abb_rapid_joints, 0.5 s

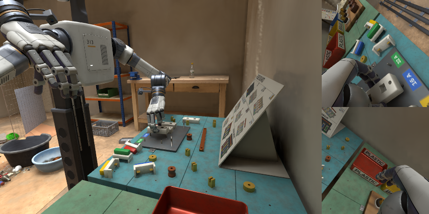R joints -7 59 43 131 70 -100 18, 385 -430 1090, 0 0 -100, 100 0 0, 96, tips 15 -12 123, 21 106 124, 4 106 125, -13 107 122, -28 104 102. L joints 46 31 -72 113 53 -58 -19, 427 -20 853, 21 0 -98, -3 100 0, 31, tips 15 -23 124, 24 -69 126, 6 -69 125, -10 -42 56, -22 -42 51. Torso joints 725. Base. Camera 734 -684 1138, -38 89 -25, 92 38 -5
T_ROB_R: MoveAbsJ [-7.0,59.0,42.8,131.1,69.9,-100.1,17.7], vmax, fine, tool0;
T_ROB_R: g_MoveTo 96.0;
T_ROB_R: Set_thumb [14.9,-12.0,123.1];
T_ROB_R: Set_index [21.1,105.6,124.2];
T_ROB_R: Set_middle [3.9,106.3,125.3];
T_ROB_R: Set_ring [-12.6,106.7,121.6];
T_ROB_R: Set_little [-28.1,104.4,102.2];
T_ROB_L: MoveAbsJ [46.4,31.4,-72.4,112.8,53.2,-57.9,-19.0], vmax, fine, tool0;
T_ROB_L: g_MoveTo 31.0;
T_ROB_L: Set_thumb [14.9,-22.8,124.3];
T_ROB_L: Set_index [24.1,-68.5,125.8];
T_ROB_L: Set_middle [6.4,-69.0,125.0];
T_ROB_L: Set_ring [-10.0,-42.3,55.9];
T_ROB_L: Set_little [-22.0,-42.2,51.0];
Set_torso [724.7];
Set_base [0.0,0.0,0.0];

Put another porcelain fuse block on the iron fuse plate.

T_ROB_L: MoveAbsJ [45.3,31.1,-72.6,110.4,54.3,-56.1,-20.4], vmax, fine, tool0;
T_ROB_L: g_MoveTo 16.3;
T_ROB_L: Set_thumb [16.4,-39.6,120.5];
T_ROB_L: Set_index [22.9,-59.5,123.7];
T_ROB_L: Set_middle [6.2,-61.6,122.6];
T_ROB_L: Set_ring [-10.2,-42.5,55.8];
T_ROB_L: Set_little [-21.5,-41.8,51.2];
Set_base [0.0,-0.1,0.0];
